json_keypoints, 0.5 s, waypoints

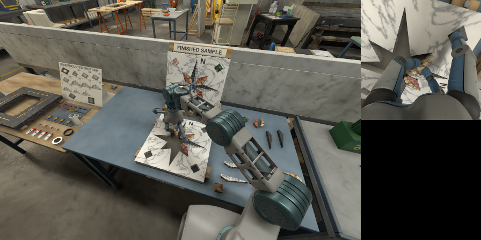R 497 379 60, 0 0 -100, 84 -54 0, 12, tips 0 -14 157, 98 0 156, 0 17 157, -101 0 154. Base. Camera 16 187 694, 65 21 -73, 30 -95 0
{"arm": {"points": [497.0, 378.9, 180.2, 484.1, 387.5, 60.1, 510.6, 370.4, 60.2], "thumb": [0.0, -13.8, 157.1], "index": [97.6, 0.0, 156.0], "middle": [0.0, 16.8, 156.9], "ring": [-101.4, 0.0, 154.5]}, "base": [0.0, 0.0, 0.000]}

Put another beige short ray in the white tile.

{"arm": {"points": [496.8, 379.5, 170.7, 488.8, 384.9, 50.7, 505.7, 374.2, 50.7], "thumb": [0.0, -4.9, 152.2], "index": [97.2, 0.0, 156.2], "middle": [0.0, 2.0, 149.0], "ring": [-101.3, 0.0, 154.5]}, "base": [0.2, 0.0, 0.000]}
